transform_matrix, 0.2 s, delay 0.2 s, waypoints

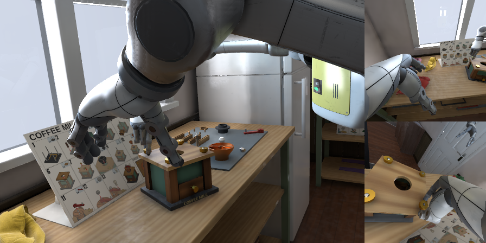R 640 -176 155, 1 0 -100, -20 98 0, 17, tips 15 27 134, 17 73 136, 7 49 67, -11 47 60. L 583 418 342, -9 -50 -86, -94 33 -10, 104, tips 9 10 133, 25 -112 135, 6 -113 135, -11 -113 131. Base. Camera 514 845 473, 0 -97 -23, -100 2 -8
right matrix: -0.980 -0.197 0.007 0.640 -0.197 0.980 0.000 -0.176 -0.007 -0.001 -1.000 0.155; gripper: 0.017; thumb: 0.015 0.027 0.134; index: 0.017 0.073 0.136; middle: 0.007 0.049 0.067; ring: -0.011 0.047 0.060
left matrix: -0.335 -0.938 -0.091 0.583 -0.797 0.334 -0.503 0.418 0.502 -0.096 -0.859 0.342; gripper: 0.104; thumb: 0.009 0.010 0.133; index: 0.025 -0.112 0.135; middle: 0.006 -0.113 0.135; ring: -0.011 -0.113 0.131
base: 0.000 0.000 0.000

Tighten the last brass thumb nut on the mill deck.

right matrix: -0.521 -0.853 0.000 0.639 -0.853 0.521 -0.005 -0.174 0.004 -0.003 -1.000 0.156; gripper: 0.018; index: 0.016 0.075 0.136; middle: 0.007 0.047 0.078; ring: -0.011 0.044 0.069
left matrix: -0.333 -0.938 -0.092 0.583 -0.799 0.333 -0.500 0.419 0.500 -0.093 -0.861 0.342
base: 0.000 0.000 -0.001
